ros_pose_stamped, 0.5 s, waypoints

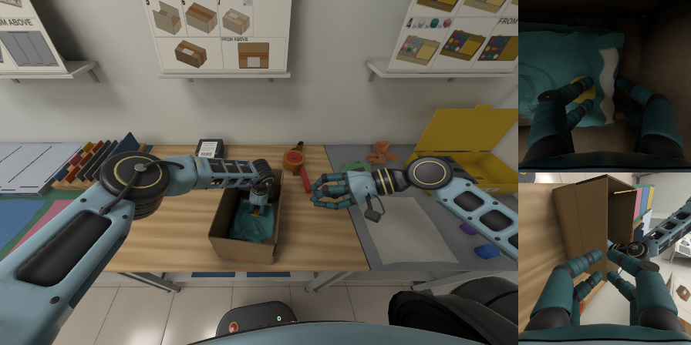R 365 -207 252, 26 78 -57, 18 54 82, 5, tips 19 -10 131, 19 11 131, -19 11 131, -19 -10 131. L 485 -64 38, 12 3 -99, 94 -32 10, 30, tips 19 23 131, 19 -23 131, -19 -25 130, -19 24 131. Base. Head -9 49. Camera 130 -14 644, 65 -10 -75, -15 -99 0
right_pose: {position: {x: 0.3651, y: -0.2074, z: 0.2518}, orientation: {x: 0.143, y: 0.875, z: 0.456, w: 0.076}}
right_gripper: {position: 0.0047}
right_thumb: {thumb_x: 0.0186, thumb_y: -0.0103, thumb_z: 0.1313}
right_index: {index_x: 0.0186, index_y: 0.0106, index_z: 0.1310}
right_middle: {middle_x: -0.0186, middle_y: 0.0106, middle_z: 0.1312}
right_ring: {ring_x: -0.0186, ring_y: -0.0104, ring_z: 0.1309}
left_pose: {position: {x: 0.4846, y: -0.0645, z: 0.0382}, orientation: {x: 0.810, y: 0.583, z: 0.057, w: 0.022}}
left_gripper: {position: 0.0299}
left_thumb: {thumb_x: 0.0185, thumb_y: 0.0234, thumb_z: 0.1305}
left_index: {index_x: 0.0186, index_y: -0.0227, index_z: 0.1306}
left_middle: {middle_x: -0.0186, middle_y: -0.0248, middle_z: 0.1303}
left_ring: {ring_x: -0.0186, ring_y: 0.0238, ring_z: 0.1306}
base: {forward: 0.0000, left: 0.0000, turn_left: 0.000}
head: {pan: -0.151, tilt: 0.851}

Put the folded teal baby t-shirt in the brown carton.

right_pose: {position: {x: 0.3651, y: -0.2072, z: 0.2518}, orientation: {x: 0.143, y: 0.876, z: 0.455, w: 0.076}}
right_gripper: {position: 0.0044}
right_index: {index_x: 0.0186, index_y: 0.0110, index_z: 0.1313}
right_middle: {middle_x: -0.0186, middle_y: 0.0109, middle_z: 0.1312}
right_ring: {ring_x: -0.0186, ring_y: -0.0107, ring_z: 0.1305}
left_pose: {position: {x: 0.4872, y: -0.0656, z: 0.0410}, orientation: {x: 0.807, y: 0.583, z: 0.077, w: 0.050}}
left_gripper: {position: 0.0285}
left_thumb: {thumb_x: 0.0184, thumb_y: 0.0222, thumb_z: 0.1305}
left_index: {index_x: 0.0186, index_y: -0.0222, index_z: 0.1306}
left_middle: {middle_x: -0.0186, middle_y: -0.0243, middle_z: 0.1315}
left_ring: {ring_x: -0.0186, ring_y: 0.0225, ring_z: 0.1308}
